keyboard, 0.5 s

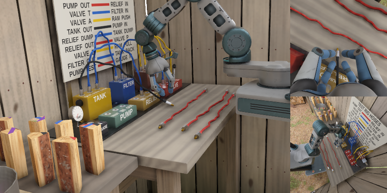R 71 365 1459, 31 95 0, -68 22 -70, 33, tips 0 -26 157, 26 0 157, 0 26 157, -26 0 157. Base. Camera 445, -2 26 97, 100 7 0

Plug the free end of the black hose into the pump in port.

> f2
